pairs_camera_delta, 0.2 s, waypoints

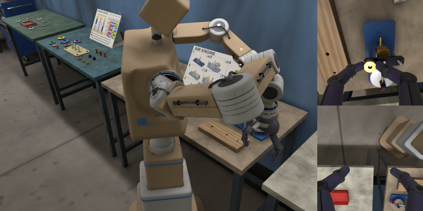R 326 145 899, 6 83 55, -63 -39 67, 80, tips 0 -49 146, 0 48 147. L 442 46 1394, 6 83 55, 83 -35 44, 17, tips 0 17 145, 0 -17 146. Base. Camera 1794, -7 -83 -55

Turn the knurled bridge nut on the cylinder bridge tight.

R: position x=+0 y=+0 z=+0 grip=+1 thumb thumb_x=+0 thumb_y=+0 thumb_z=+0 index index_x=+0 index_y=+0 index_z=+0 | L: position x=+0 y=+0 z=-1 rotation rx=+1.5 ry=+21.0 rz=+13.5 grip=-15 thumb thumb_x=+0 thumb_y=-32 thumb_z=-18 index index_x=+0 index_y=+45 index_z=-31 | base forward=+0 left=+0 turn_left=+0.0
